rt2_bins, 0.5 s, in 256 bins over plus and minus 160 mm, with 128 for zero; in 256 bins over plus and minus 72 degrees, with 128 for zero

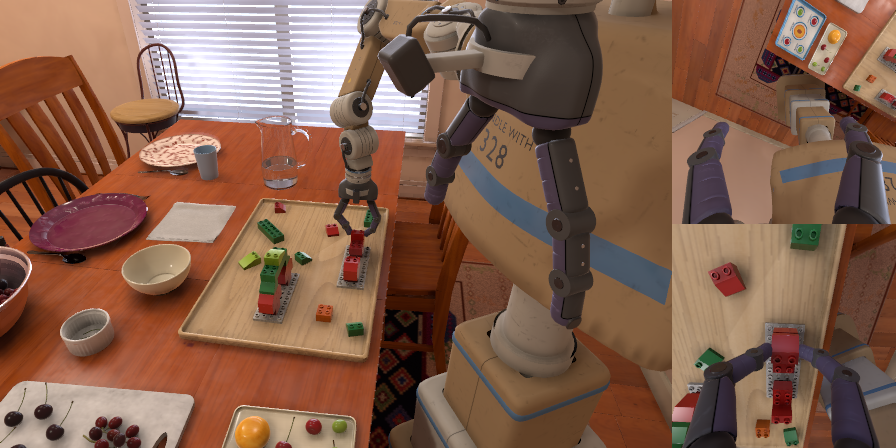R 114 -480 72, -1 -1 -100, -87 49 0, 25, tips 0 -20 145, 0 22 146. L 279 162 513, 0 0 -100, 0 -100 0, 126, tips 0 75 146, 0 -74 147. Base. Camera 468 371 695, -28 -79 -55, -94 34 -1

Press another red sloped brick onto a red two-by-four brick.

0 127 129 118 128 128 128 236 128 128 128 128 128 128 128 129 128 128 128 128 0 128 128 128 128 128 128 128 128 128
